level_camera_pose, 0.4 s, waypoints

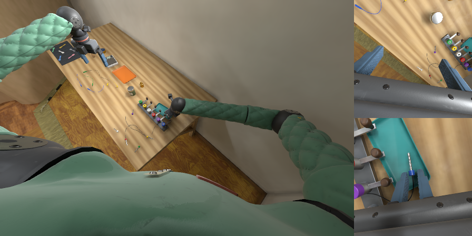R -44 788 498, -26 91 33, 78 0 63, 18. L -449 486 639, 0 100 0, 97 0 -23, 110. Camera 811, 0 86 50, 100 0 0
R489697374474591533578500563018 L388621410500600500597500477110

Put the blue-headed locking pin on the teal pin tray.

R489694374
